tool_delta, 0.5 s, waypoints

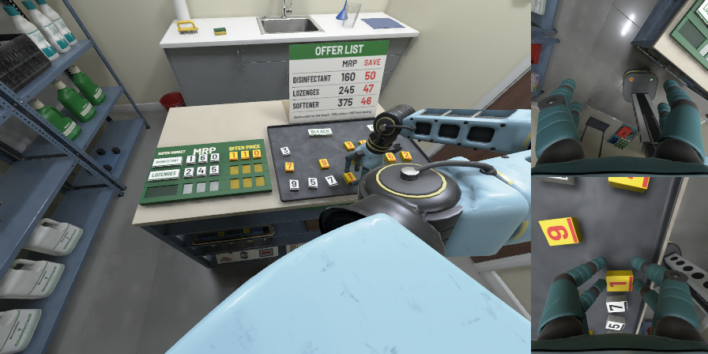R 313 492 360, 0 100 0, 21 0 -98, 31, tips 19 -25 131, 19 23 131, -19 27 132, -19 -27 132. L -479 251 74, 0 100 0, 77 0 64, 112, tips 19 66 131, 19 -66 131, -19 -66 131, -19 66 131. Base. Head -40 54. Camera 529, 0 81 58, 100 0 0

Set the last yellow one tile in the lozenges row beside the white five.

R406472462500500502504t500499501i500503501m500497499r500503499 L500499500500500500500 B500500500
